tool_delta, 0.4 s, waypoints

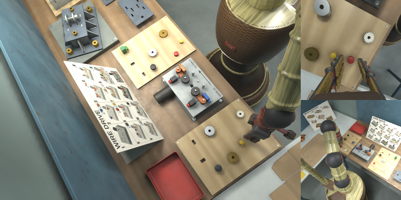R 257 968 169, 0 100 0, 48 0 88, 40. Camera 1007, -15 94 31, 99 15 0

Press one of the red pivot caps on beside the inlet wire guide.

R500500515500500500500
